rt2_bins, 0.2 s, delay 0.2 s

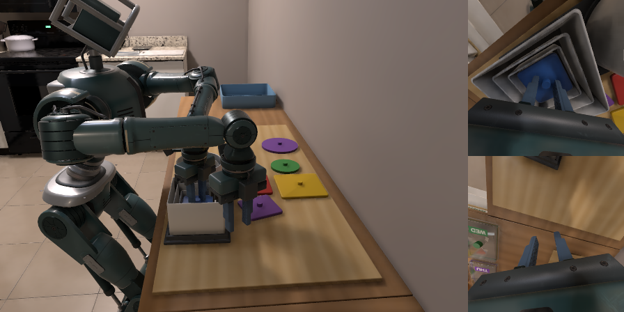R 501 -399 186, 0 0 -100, 76 65 0, 32. L 362 -183 100, 0 0 -100, 55 84 0, 29. Base. Camera 570 -1016 625, -11 90 -42, 99 12 0

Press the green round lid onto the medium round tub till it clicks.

0 128 128 128 128 128 128 180 133 135 153 128 128 130 188 128 128 128
